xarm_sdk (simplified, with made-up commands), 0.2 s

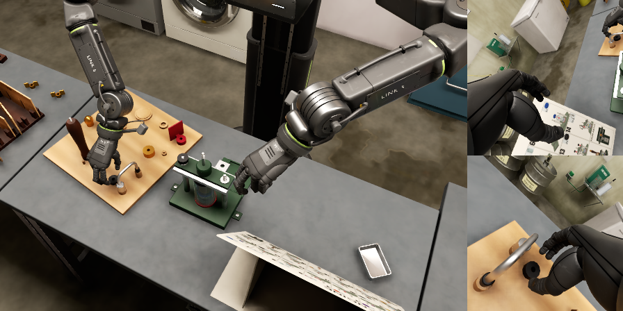R 554 -214 53, 0 0 -100, 100 -1 0, 38, tips 13 14 104, 20 65 105, 5 65 105, -9 34 55, -18 32 50. L 558 204 321, 0 0 -100, -76 64 0, 50, tips 12 -8 104, 20 -70 106, 5 -71 105, -8 -34 56, -18 -33 50. Base. Camera 964 340 985, -53 -25 -81, -45 89 2
right.set_servo_cartesian([554.3, -213.7, 52.7, -180.0, 0.2, 89.6])
right.set_gripper_position(406)
right.move_thumb(12.6, 13.7, 104.3)
right.move_index(19.9, 64.5, 104.9)
right.move_middle(5.3, 64.9, 105.0)
right.move_ring(-8.6, 34.0, 55.4)
right.move_little(-18.3, 32.5, 50.1)
left.set_servo_cartesian([558.4, 204.1, 320.8, 179.8, 0.0, -130.2])
left.set_gripper_position(524)
left.move_thumb(12.5, -8.2, 104.5)
left.move_index(20.4, -70.4, 105.7)
left.move_middle(4.9, -70.6, 105.4)
left.move_ring(-7.9, -33.6, 55.6)
left.move_little(-17.6, -32.8, 49.8)
base.move(0.0, 0.0, 0.0)

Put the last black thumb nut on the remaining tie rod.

right.set_servo_cartesian([553.9, -213.5, 37.1, -179.9, 0.2, 90.1])
right.set_gripper_position(408)
right.move_thumb(12.2, 14.4, 104.2)
right.move_index(19.9, 64.6, 104.9)
right.move_middle(5.3, 65.0, 105.0)
right.move_ring(-8.7, 34.0, 55.5)
right.move_little(-18.2, 32.4, 49.6)
left.set_servo_cartesian([558.2, 204.1, 321.0, 179.8, 0.0, -130.2])
left.set_gripper_position(523)
left.move_thumb(12.6, -8.1, 104.4)
left.move_index(20.3, -69.8, 105.7)
left.move_middle(4.9, -70.8, 105.5)
left.move_ring(-8.0, -33.6, 55.7)
left.move_little(-17.4, -32.4, 49.5)
